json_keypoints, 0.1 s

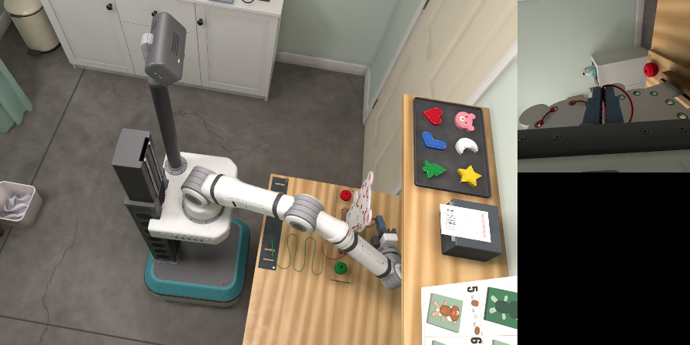R 701 -29 226, -11 96 -26, -1 -26 -97, 4. Base. Camera 239 -630 1615, 1 47 -89, 99 11 7
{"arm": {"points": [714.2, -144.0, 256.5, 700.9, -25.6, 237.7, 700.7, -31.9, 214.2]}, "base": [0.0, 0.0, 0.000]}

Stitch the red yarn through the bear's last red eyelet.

{"arm": {"points": [703.8, -144.5, 257.1, 690.6, -26.6, 236.2, 690.4, -31.8, 216.8]}, "base": [0.1, 0.0, 0.000]}
